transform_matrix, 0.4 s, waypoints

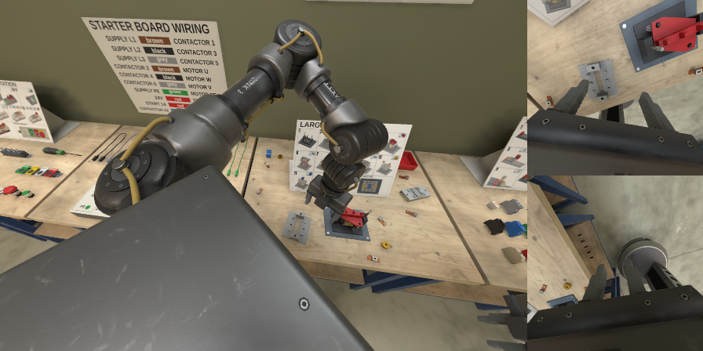R 460 -270 151, 0 0 -100, -81 -59 0, 30. L 411 152 135, 0 0 -100, 11 -99 0, 85. Base. Head 51 51. Camera 98 58 653, 39 48 -78, 78 -63 0
right matrix: 0.591 -0.806 -0.002 0.460 -0.806 -0.591 0.004 -0.270 -0.004 -0.001 -1.000 0.151; gripper: 0.030
left matrix: 0.993 0.115 -0.002 0.411 0.115 -0.993 -0.001 0.152 -0.002 0.001 -1.000 0.135; gripper: 0.085
base: 0.000 0.000 0.000
head: 0.890 0.897

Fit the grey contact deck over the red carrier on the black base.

right matrix: 0.591 -0.806 -0.002 0.460 -0.806 -0.591 0.003 -0.270 -0.004 0.000 -1.000 0.152
left matrix: 0.866 0.501 0.000 0.363 0.501 -0.866 -0.002 0.185 -0.001 0.002 -1.000 0.065; gripper: 0.106
